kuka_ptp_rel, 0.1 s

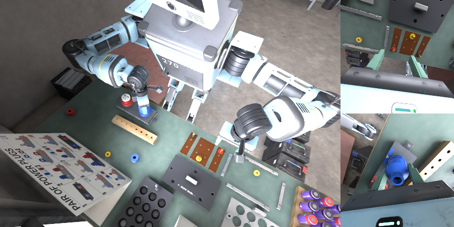R joints 110 26 -90 127 85 -91 -37, 345 -65 74, 1 0 -100, 68 73 1, 56. L joints 124 78 -85 126 -79 100 -131, 377 360 174, -1 -1 -100, 1 -100 1, 68. Torso joints 421. Base. Camera 686 270 754, -47 -25 -85, -51 86 3

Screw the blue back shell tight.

R: PTP_REL {A1 -0.52, A2 0.31, A3 0.44, A4 0.03, A5 -0.10, A6 -0.03, A7 10.58}
R: GRIP(52.7)
